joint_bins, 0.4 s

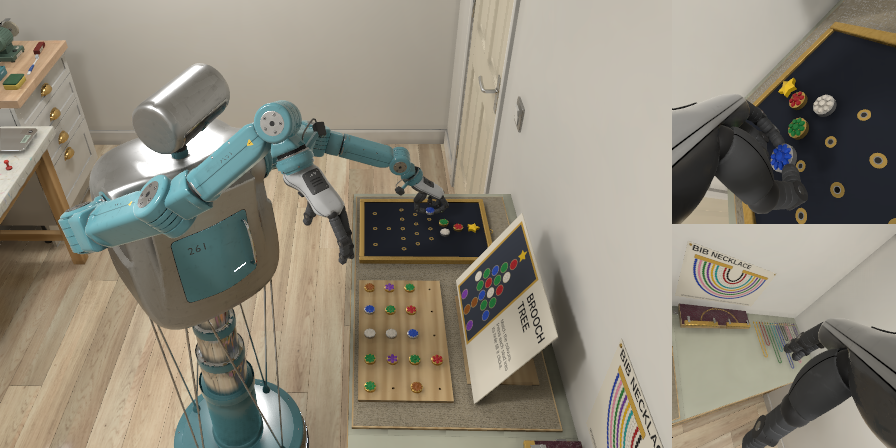R joints 122 -16 -54 38 55 -106 46, 505 56 621, 0 0 -100, 100 0 0, 96, tips 15 -12 123, 21 106 124, 4 106 125. L joints -49 42 49 73 67 -34 -1, 107 748 49, 0 0 -100, -64 -77 0, 14, tips 17 -26 107, 18 -66 108, 6 -45 63. Torso joints 457. Base. Camera 1201 -436 1386, -61 45 -65, 61 79 -3

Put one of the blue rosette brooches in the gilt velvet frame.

128 128 128 127 128 128 128 255 128 128 128 128 128 128 128 128 128 132 128 124 122 131 131 123 0 128 128 128 128 128 128 128 128 128 128 128 128 128
